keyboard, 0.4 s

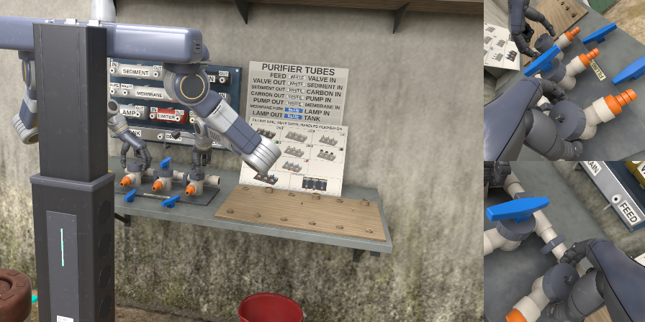R -136 494 1611, 1 100 -1, -19 1 98, 65, tips 15 6 124, 24 86 125, 7 86 125, -10 40 62, -21 39 57. L -381 495 1661, -1 100 0, -99 -1 16, 65, tips 15 -7 124, 24 -86 125, 7 -87 125, -10 -40 62, -22 -40 56. Base. Camera 582, 2 26 97, 100 -7 0

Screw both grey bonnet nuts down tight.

R> d1 q37 x1 ring 0 0 2 little 0 0 1 L> q37 x1 ring 0 0 1 little 0 0 1
